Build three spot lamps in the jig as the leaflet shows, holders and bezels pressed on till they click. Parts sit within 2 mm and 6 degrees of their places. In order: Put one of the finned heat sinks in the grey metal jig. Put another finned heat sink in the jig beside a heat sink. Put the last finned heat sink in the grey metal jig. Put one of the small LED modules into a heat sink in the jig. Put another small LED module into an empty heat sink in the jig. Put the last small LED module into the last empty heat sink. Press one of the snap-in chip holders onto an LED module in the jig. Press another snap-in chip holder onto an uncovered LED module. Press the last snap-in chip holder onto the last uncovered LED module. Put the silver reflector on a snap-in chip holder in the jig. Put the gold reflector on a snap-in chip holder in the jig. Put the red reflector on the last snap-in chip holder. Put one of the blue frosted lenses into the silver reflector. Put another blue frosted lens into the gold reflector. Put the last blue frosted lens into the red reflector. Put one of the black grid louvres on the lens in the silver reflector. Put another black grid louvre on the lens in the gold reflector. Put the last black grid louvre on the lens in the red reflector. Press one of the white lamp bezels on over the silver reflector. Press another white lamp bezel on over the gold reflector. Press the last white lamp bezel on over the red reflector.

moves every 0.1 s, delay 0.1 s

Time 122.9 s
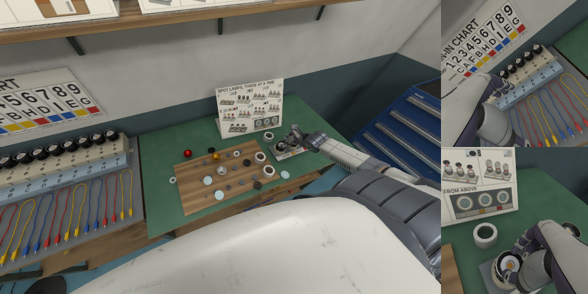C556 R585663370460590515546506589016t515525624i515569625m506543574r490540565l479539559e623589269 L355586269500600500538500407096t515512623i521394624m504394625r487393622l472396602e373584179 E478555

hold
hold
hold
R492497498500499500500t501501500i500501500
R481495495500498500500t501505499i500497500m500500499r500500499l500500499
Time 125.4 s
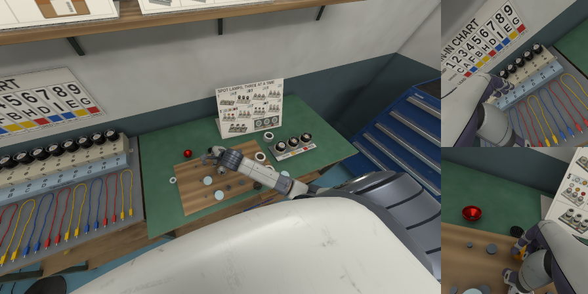C556 R482665337471596495485501599014t515526624i516567625m506543574r490540566l479539560e575627280 L355586269500600500538500407096t515512623i521394624m504394625r487393622l472396602e373584179 E478555

R444509483500490498500
R443510483501490498500e455508507
R443511483500491498500e455505507
R443511483500491498500e454503505
R447510484500492499500e456501503
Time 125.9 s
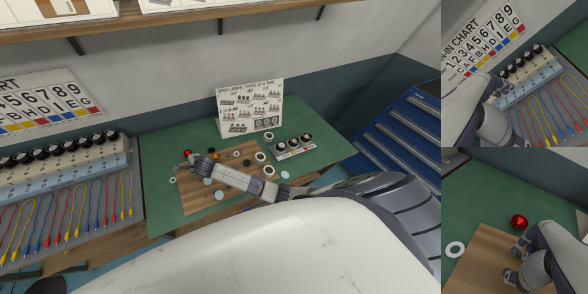C556 R457669330475597491472501596014t515526624i516567625m506543574r490540566l479539560e558630282 L355586269500600500538500407096t515512623i521394624m504394625r487393622l472396602e373584179 E478555

R452509485501493499500e460500502
R464508488501496499500e469499501
R474505492500497499500e478498500
R487503496
R495501498
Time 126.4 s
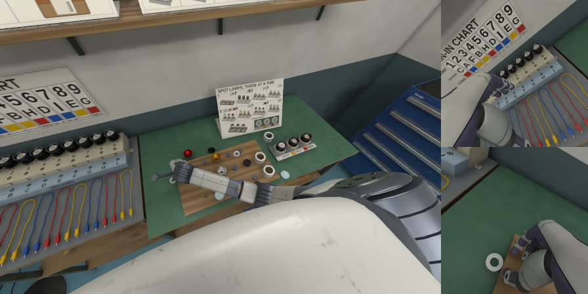C556 R439673324478597490463502593014t515526624i516567625m506543574r490540566l479539560e539630283 L355586269500600500538500407096t515512623i521394624m504394625r487393622l472396602e374584179 E478555

hold
hold
hold
R494505499
R488511498
R487517497
